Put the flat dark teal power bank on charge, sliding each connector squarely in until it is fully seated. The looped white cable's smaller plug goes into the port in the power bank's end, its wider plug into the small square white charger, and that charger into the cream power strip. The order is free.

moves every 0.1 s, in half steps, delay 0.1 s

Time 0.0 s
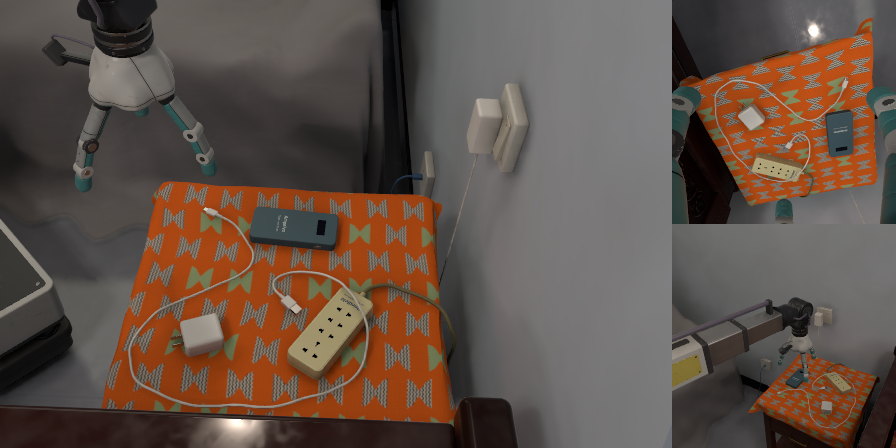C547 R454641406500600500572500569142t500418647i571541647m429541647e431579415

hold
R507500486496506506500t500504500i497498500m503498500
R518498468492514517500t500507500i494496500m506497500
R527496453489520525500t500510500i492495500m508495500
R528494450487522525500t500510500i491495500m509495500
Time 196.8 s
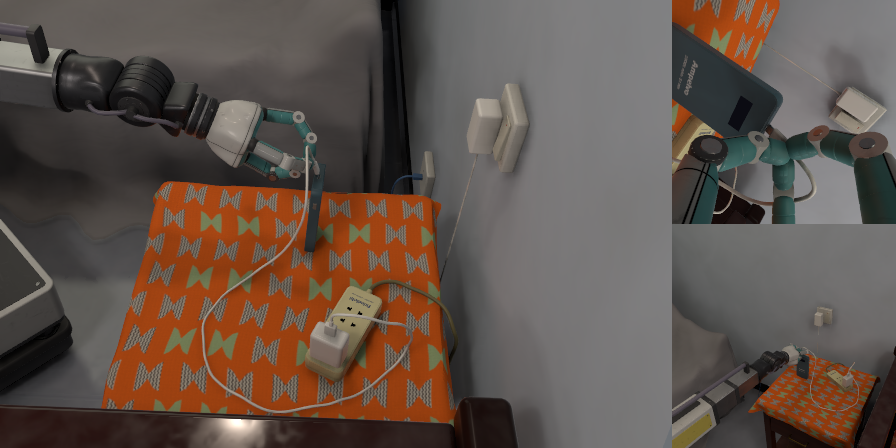C547 R505665429592537489537407496000t500497632i509505633m491505633e423643441

Rt500500499
Ri497499498
Rt500502500
hold
Rt500502499
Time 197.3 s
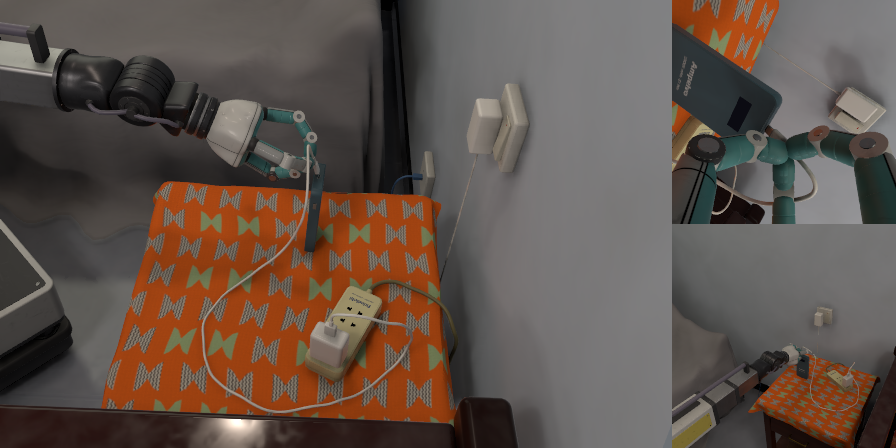C547 R505665430592537489536407496001t500495632i509505633m491505633e423643441

Rt500501499
R500498500
hold
hold
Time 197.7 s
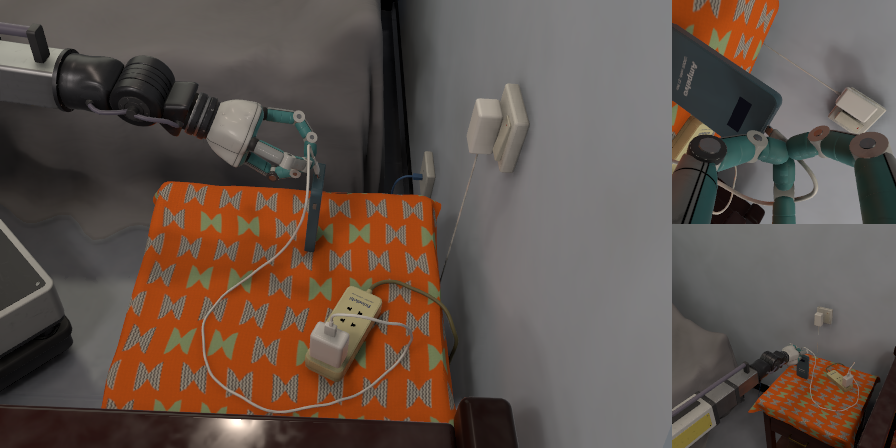C547 R505665430592537489536407496001t500496632i509505633m491505633e423643441

hold
hold
hold
R502498499
R504498498
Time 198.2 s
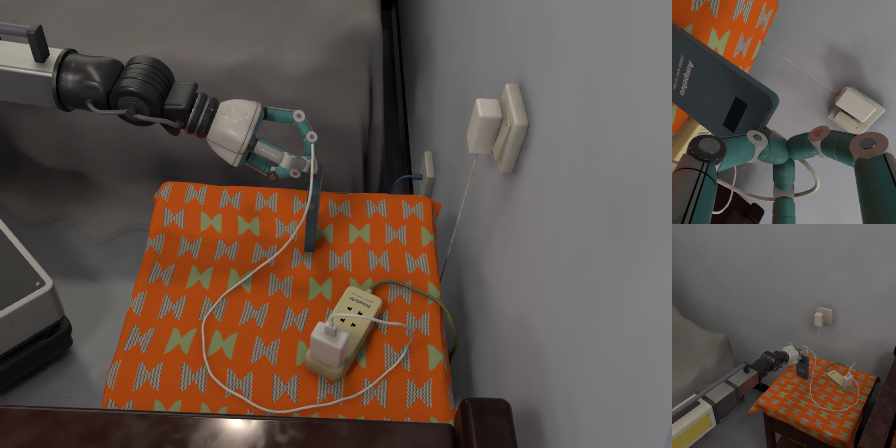C547 R505665430593536489536407496001t500496632i509505633m491505633e423643441

R504500498
R502500499
hold
Rm503498498
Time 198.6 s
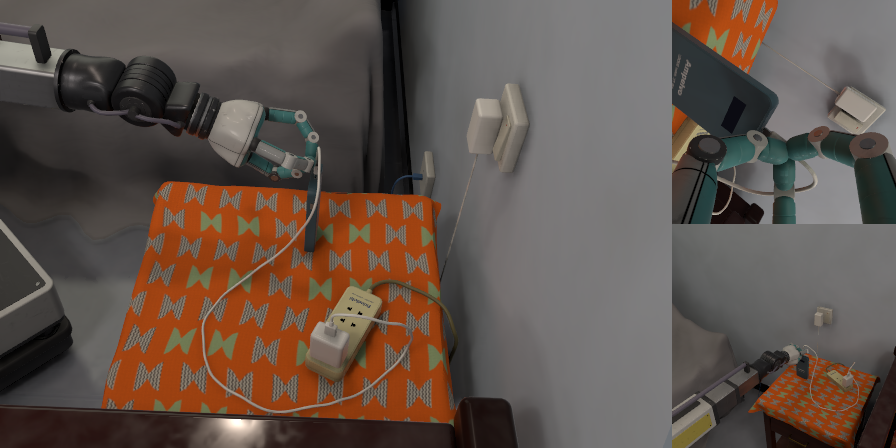C547 R505665429593536489536407496001t500496632i509505633m491505633e424643441

hold
hold
hold
hold
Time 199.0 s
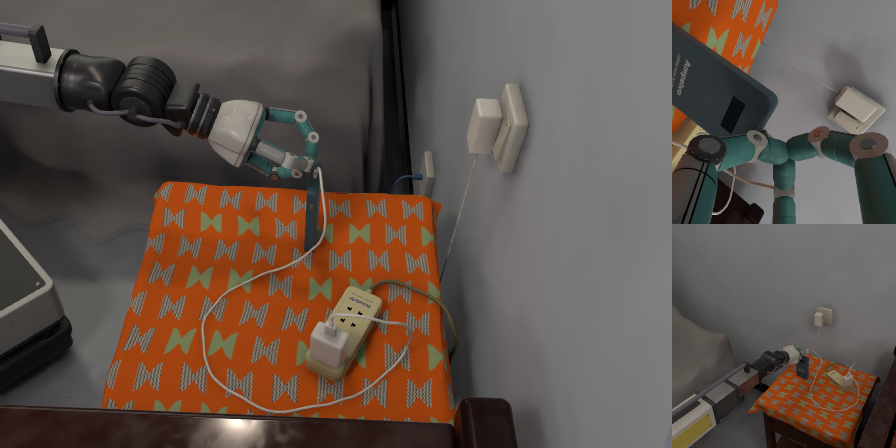C547 R505665429593536489536407496000t500496632i509505633m491505632e424643441

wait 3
R500494500
R500484500e500486500
R500472500e500474500
R500462500e500462500
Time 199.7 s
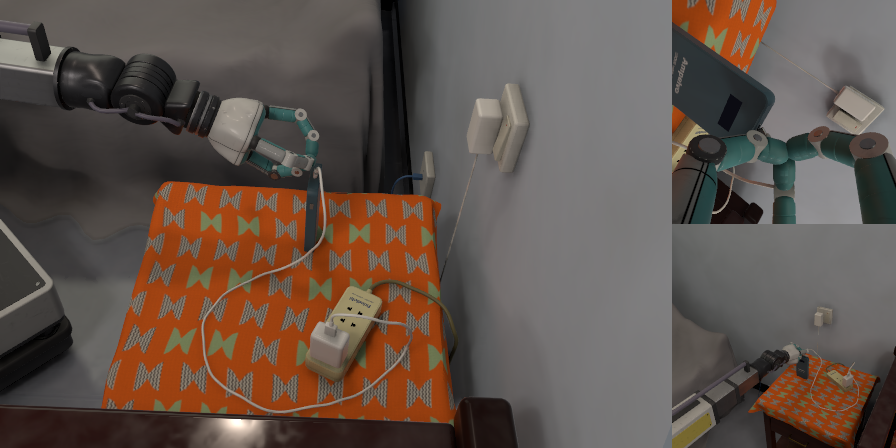C547 R505664429592536489536407496000t500496632i509505633m491505632e424641441

R500452500e500456500
R500442500e498454501
R500440500e496454500
R500446500e498454501
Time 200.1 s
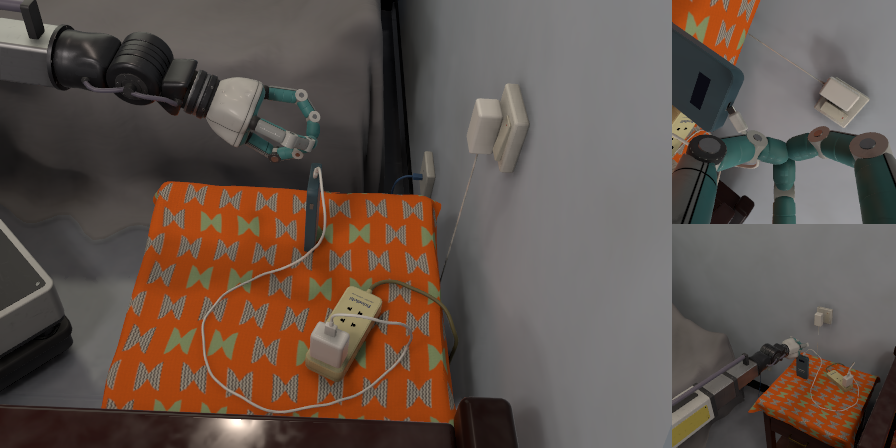C547 R505654429593535489535407496000t500496632i509505633m491505632e424632441

R500446500e500454500
R500448500e500454500
R500446500e500454500
R500448500e500454500
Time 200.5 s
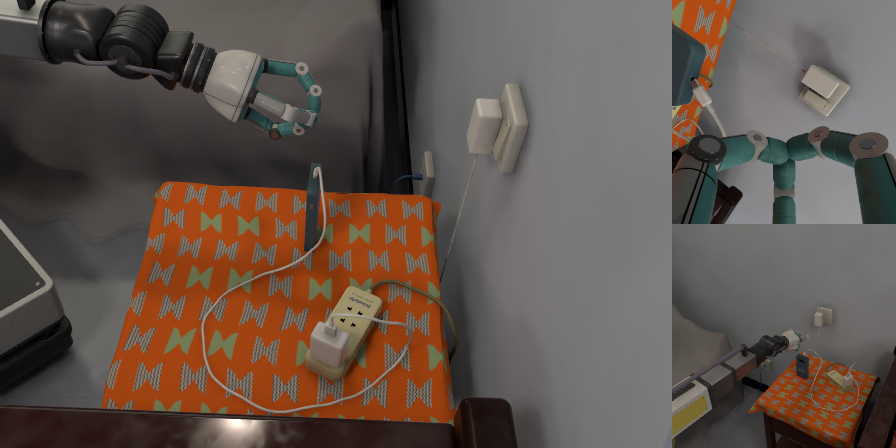C547 R505644429593535489534406496000t500496632i509505633m491505632e423622441

R500448500e500454500
R500450500e500454500
R500448500e500454500
R500448500m502499498e500454500
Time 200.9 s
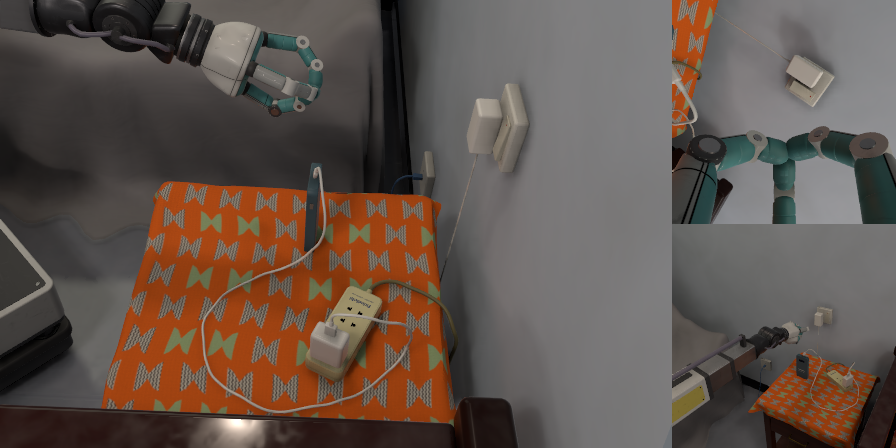C547 R505634429593535489534406496000t500496632i509505633m491505632e423612441

R500448500e500454500
R500452500e500454500
R500458500e502454499
R500470500e502464499
